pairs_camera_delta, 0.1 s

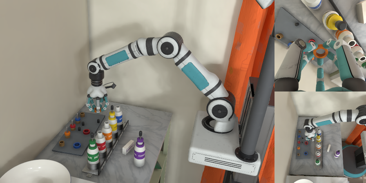R -217 93 1543, -4 88 47, -41 41 -81, 34, tips 0 -24 146, 24 -8 146, 15 21 146, -14 20 146, -23 -7 146. Base. Camera 995, 4 -88 -46

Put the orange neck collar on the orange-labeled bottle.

position x=+28 y=+14 z=-38 rotation rx=-0.2 ry=+0.1 rz=-0.3 grip=-15 thumb thumb_x=+0 thumb_y=+10 thumb_z=-4 index index_x=-15 index_y=+5 index_z=-7 middle middle_x=-9 middle_y=-13 middle_z=-7 ring ring_x=+8 ring_y=-13 ring_z=-7 little little_x=+15 little_y=+5 little_z=-7 | base forward=+0 left=+0 turn_left=+0.0
